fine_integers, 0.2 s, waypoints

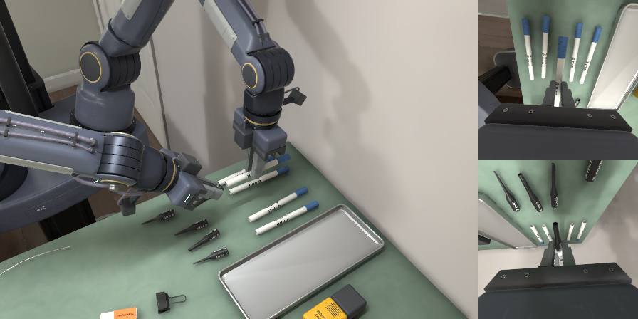R 473 187 94, 10 69 -72, -99 14 0, 14. L 486 281 98, -1 -11 -99, 99 -14 1, 11. Camera 947 -128 728, -56 45 -70, 64 77 -1
47301,18705,9362,-16276,18716,6546,1393,48585,28094,9791,23110,20071,-1258,1089

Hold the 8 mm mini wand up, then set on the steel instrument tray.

47300,18813,9417,-16254,18711,6543,0,48527,28023,9847,23114,20074,-1275,0
